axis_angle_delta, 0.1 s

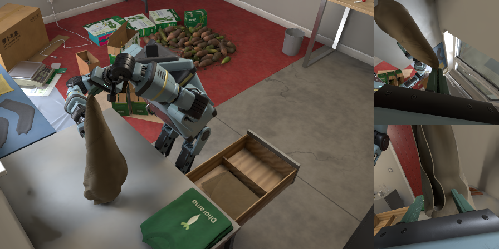R 487 92 477, 8 100 -3, 100 -8 -1, 70. L 507 170 796, 34 -63 -70, 64 -39 66, 3. Base. Camera 916 1144 1558, -50 -54 -68, -75 66 2

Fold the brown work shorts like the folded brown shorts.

right position: 0.0 0.0 0.0; rotation: 0.77 -0.50 -0.40 0.1; gripper: 3.0
left position: 0.0 0.0 0.1; rotation: -0.86 -0.26 0.45 0.1; gripper: 0.0
base: 0.0 0.0 0.0
